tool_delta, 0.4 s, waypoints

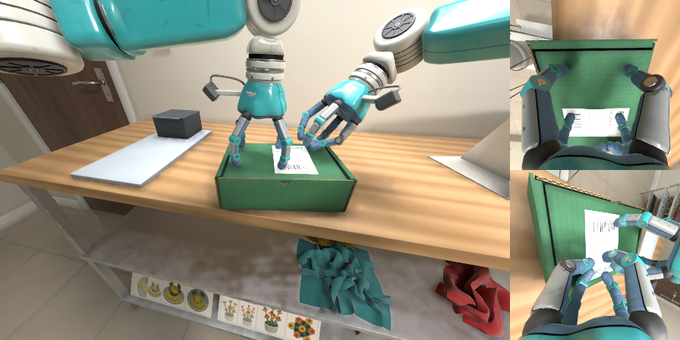R 116 135 328, -61 78 -14, -62 -36 70, 19, tips 0 -10 123, 23 0 124, 0 23 123, -11 0 122. L 9 147 309, -4 100 3, -67 -5 74, 100, tips 0 57 123, 56 0 123, 0 -57 123, -57 0 123. Base. Head 12 32. Camera 233, 0 53 85, 100 0 0

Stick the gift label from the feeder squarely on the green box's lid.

R496520503481487502499t500493501i492500499m500493499r494500501 L501500510500505500500t500500500i500500500r496500500
